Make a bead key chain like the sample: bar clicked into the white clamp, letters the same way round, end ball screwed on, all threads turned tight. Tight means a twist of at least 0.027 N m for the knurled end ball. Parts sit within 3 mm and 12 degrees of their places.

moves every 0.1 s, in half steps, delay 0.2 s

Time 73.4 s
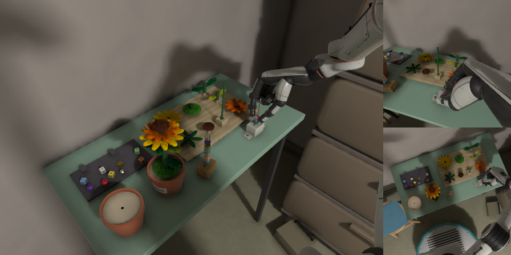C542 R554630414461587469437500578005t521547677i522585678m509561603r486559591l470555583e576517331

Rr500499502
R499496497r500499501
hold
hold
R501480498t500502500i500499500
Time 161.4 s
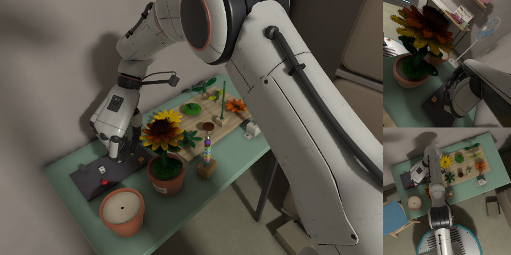C542 R458632376500600500449500414000t524551655i526578657m509564590r486561580l469560573e515520327

R575462543500536500500
R582460543500536500500
R586462538500534500500
R589464536500534500500
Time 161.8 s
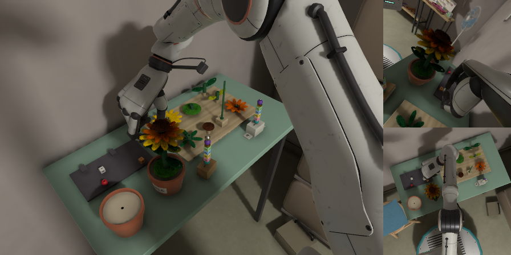C542 R473624386499600499428499431000t524551655i526578657m509564590r486561580l469560572e526514328

R593462533501534498500
R593462531501532498500
R596464525500530500500
R596466523500532500500
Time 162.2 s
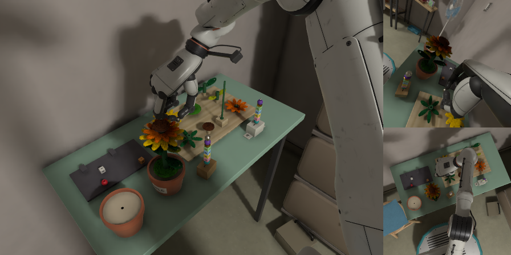C542 R492616395499600498412498452000t524551655i526578657m509564590r486561580l469560572e538507325

R595468523500532500500
R597472522500532500500
R599476522500534500500t502507497m500500499
R594480525501534498500
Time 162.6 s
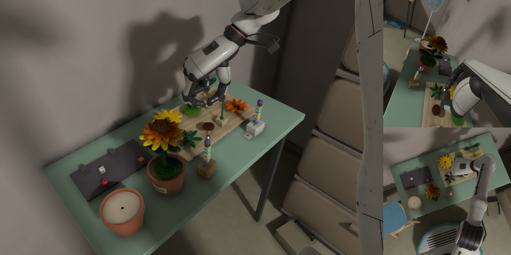C542 R512609400497600498403497475000t524551655i526578657m509564590r486561580l469560572e549501321

R589486527502534496500
R586492528502534496500
R578500526502532496500
R567506526502528496500
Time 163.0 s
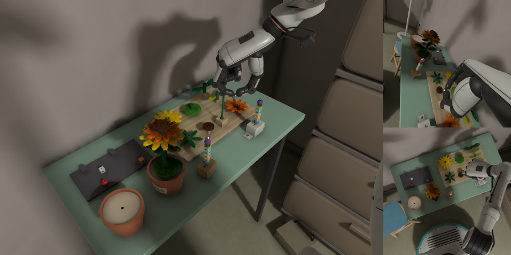C542 R533605406497600499400497501000t525551655i526579657m509564589r486561580l469560572e558499318

R555508523502524496500
R542512518502520496500
R529516512502514496500
R515518506502506496500
